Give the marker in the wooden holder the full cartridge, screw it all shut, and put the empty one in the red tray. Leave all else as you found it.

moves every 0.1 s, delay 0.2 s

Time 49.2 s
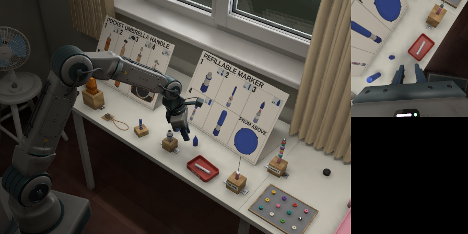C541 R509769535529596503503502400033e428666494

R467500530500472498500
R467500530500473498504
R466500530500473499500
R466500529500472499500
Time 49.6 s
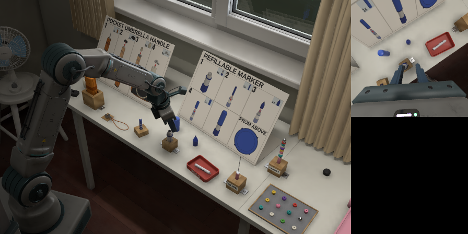C541 R495769547528595514542501409037e424663491

R466501529501472498500
R467503529501473498503
R472506524500477499500
R479509517500483499500
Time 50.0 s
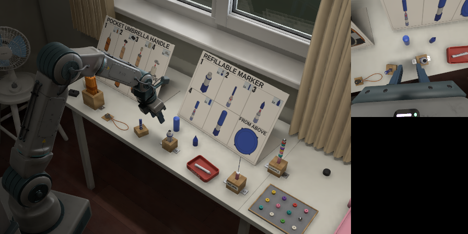C541 R481769560522594525574500432040e423662490

R489507510500491500500
R495503504
hold
hold
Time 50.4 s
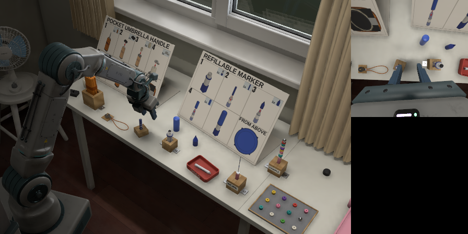C541 R476772565519594528584500445040e424662491

R490505506
R480512512500500500496
R475519515
R478521512501500500496
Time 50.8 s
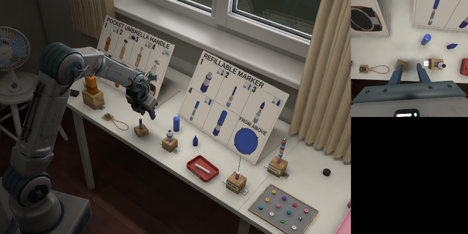C541 R472774567518594528583500445036e423663493

R487522507
R495520503500500500500
R500513500
hold
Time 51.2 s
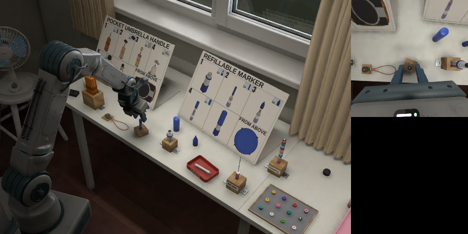C541 R466783570518594528584500445032e422666499

R500500499
hold
R500500500500500500488
R500500499
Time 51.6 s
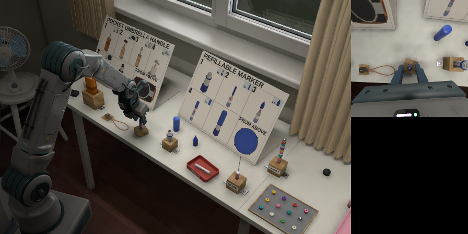C541 R466784570518594528584500445032e423666500

R500500498500500500478
hold
hold
hold
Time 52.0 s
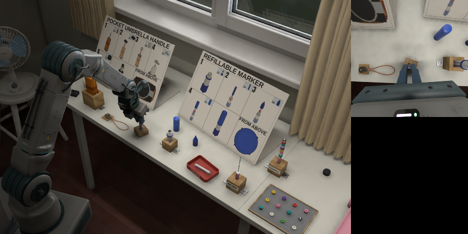C541 R466784570518594528584500445010e423666499

R500498500500500500496
R500491500
R499483500500500500504
R499475500
R500471500e495490484
R500473500
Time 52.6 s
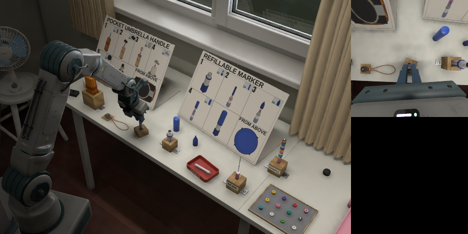C541 R466781570518594528584500445010e422665498

R501479500
R500488500
R500495500
hold
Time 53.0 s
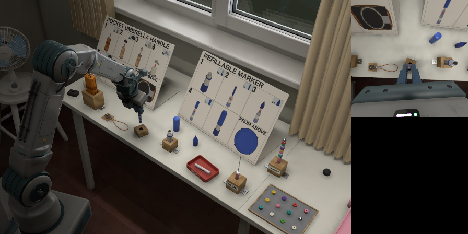C541 R466769570518594528584500445010e419661492

hold
R502485498
R506470495500501500500
R516462488500504500500
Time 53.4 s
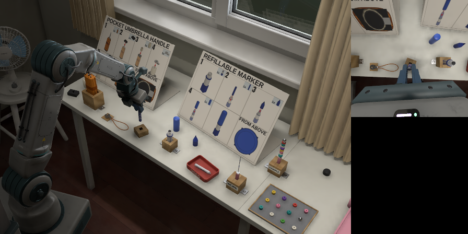C541 R466769570518594528584500445010e418660491

R527466482500507500500
R537476475500509500500
R543488471500511500500
R545498470500511500500
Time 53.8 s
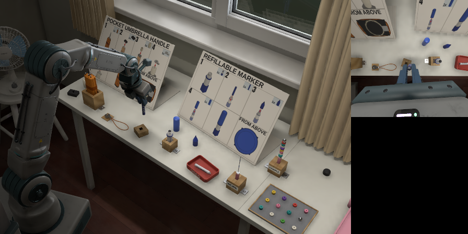C541 R474754564520594527580500440010e417657484

R543503471500511500500
R534509477500509500500
R523513484500506500500
R512511492
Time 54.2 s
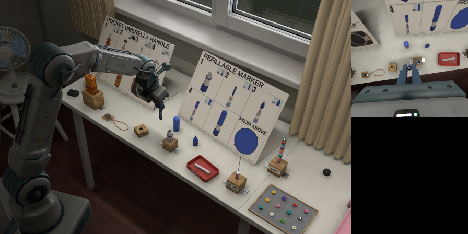C541 R489753553523594524571500429010e420658482

hold
hold
hold
R500501500
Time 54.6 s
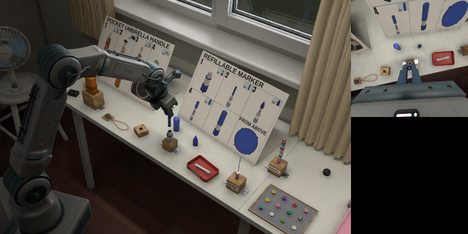C541 R496757549525594523567500426010e424659483

R500503500
R500506501
R500506501
R500506500
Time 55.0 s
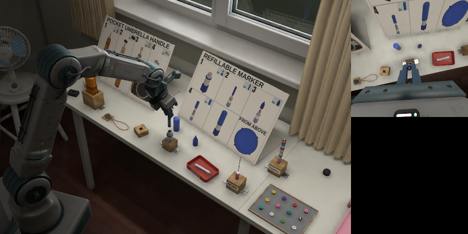C541 R496758549525594523567500426010e424659483

R500505500
R500506500
R500506500
R500506500
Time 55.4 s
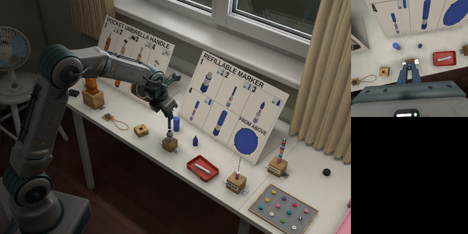C541 R496760549525594523567500426010e425660484

R500506500
R500506500
R500506500
R500506500
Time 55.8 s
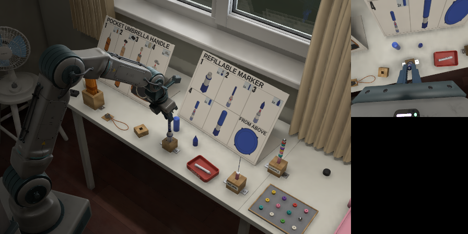C541 R496763549525594523567500426010e426661485

R500506500
R500504500
R500502500
hold
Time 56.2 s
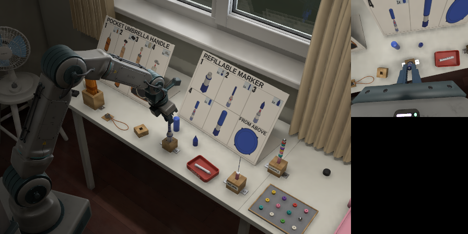C541 R496765549525594523567500426010e427661486

hold
hold
R500507500
R500515500
R500520500
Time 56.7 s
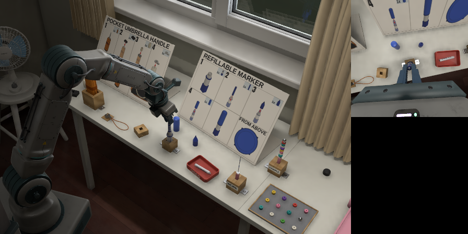C541 R496766549525594523567500426010e427661486

R500520500
R500517500
R500514500500500500520
R500508500
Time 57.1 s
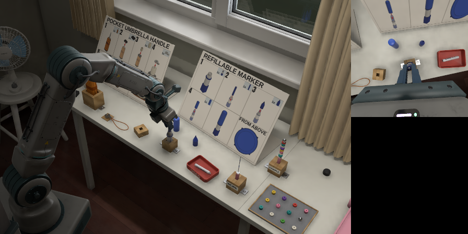C541 R496774549525594523567500426010e430664489

hold
hold
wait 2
R500487500
R503474501499500501504
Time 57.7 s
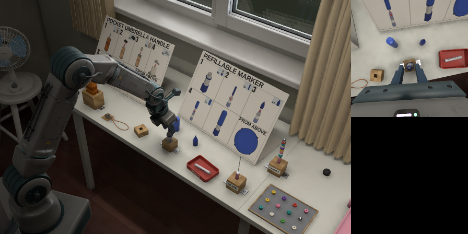C541 R496777549525594523567500426030e431665490

R516470502495496504500
R532478504491491508505
R544491506487488511500
R548502507486486512503
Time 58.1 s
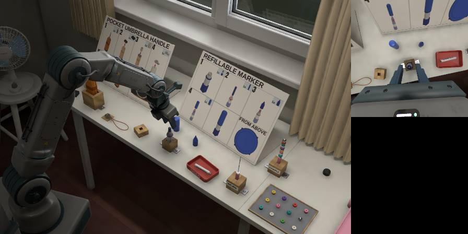C541 R498768550522595521568500427034e430664488

R542519506487488510500
R534535503490491508500
R519538502494494505500
R508533501
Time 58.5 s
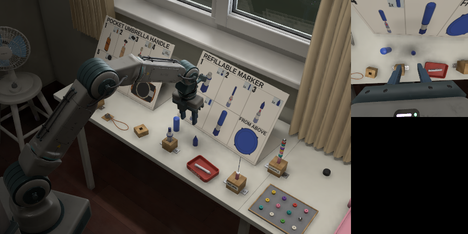C541 R518770552503600503581500442042e453685498

R501519500
R499508500
hold
hold
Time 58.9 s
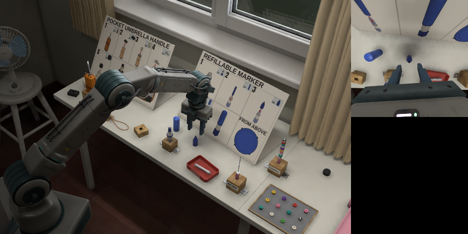C541 R521782552499600500583501445042e457692501

R500510500500500500497
R500520500500500500493
R500529500
R500530501
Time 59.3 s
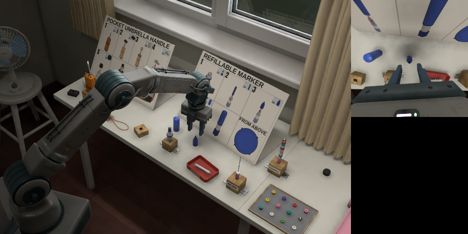C541 R521783552500600500583500445039e457692501

R500527501
R500520500
R500510500
hold
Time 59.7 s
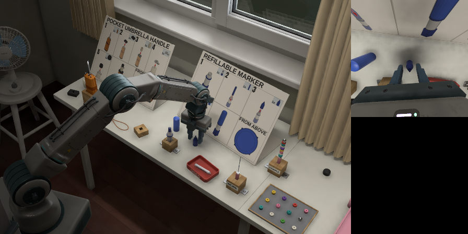C541 R521796553500600500583500445035e460698503

hold
hold
R500500500500500500489
R500500499
hold
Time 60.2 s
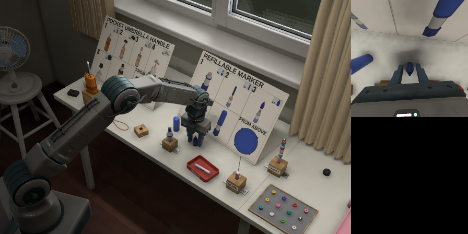C541 R521797552500600500583500445035e460698503

hold
R499500500500500500492
hold
R500500500500500500494
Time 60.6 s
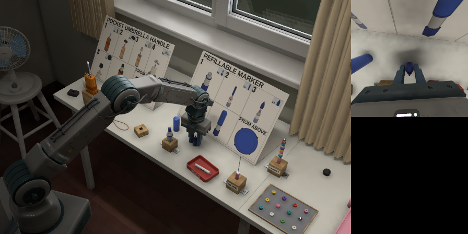C541 R521797552500600500583500445024e460698503

hold
R500500500
hold
R500492500500495500500
R500479500500486500500
R500466500500471499500
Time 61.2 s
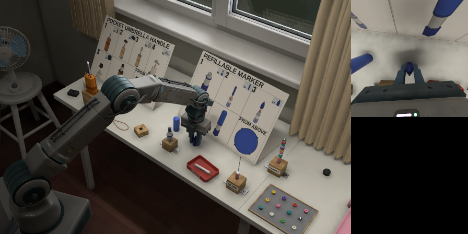C541 R521797552500600500583500445020e460698503

R500458500499456499500
R499455500499446500500
R498454499499443501500
R494459499499443500500e500486481
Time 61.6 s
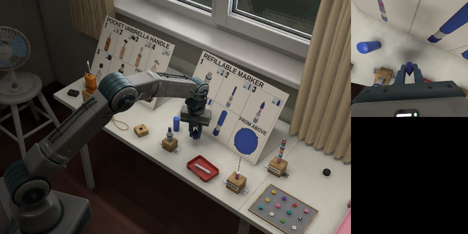C541 R521785552501600500598499480020e458693499

R488465499499443500500
R479475497499442500500
R469484496500442500500
R461492496500443500500
